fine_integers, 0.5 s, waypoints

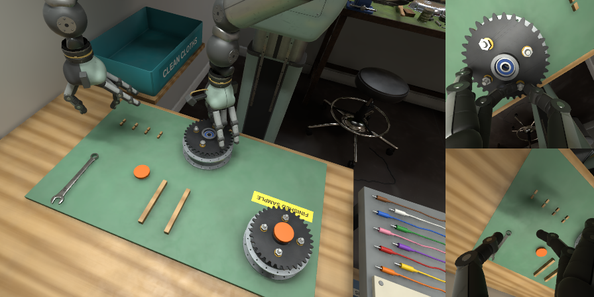R 466 -390 145, -1 0 -100, -64 77 0, 58, tips 0 -39 145, 23 103 129, 0 37 146, -23 101 131. L 343 -89 100, 0 1 -100, -68 -73 0, 8, tips 0 15 144, 23 -84 143, 0 -11 145, -23 -86 141. Base. Camera 869 65 626, -64 -15 -76, -34 94 10
46587,-39026,14475,10715,-29478,-46,5796,0,-3884,14512,2303,10279,12892,0,3681,14638,-2303,10096,13070,34314,-8917,10031,-29179,11450,93,832,0,1524,14390,2303,-8442,14270,0,-1078,14512,-2303,-8621,14111,0,0,0

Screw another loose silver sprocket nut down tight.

46579,-39058,14471,10713,-29478,-44,5811,0,-3844,14510,2303,10294,12864,0,3719,14642,-2303,10268,12907,34329,-8949,10345,-28620,12927,80,999,0,1625,14391,2303,-8522,14181,0,-1155,14460,-2303,-8757,14036,2,-4,2
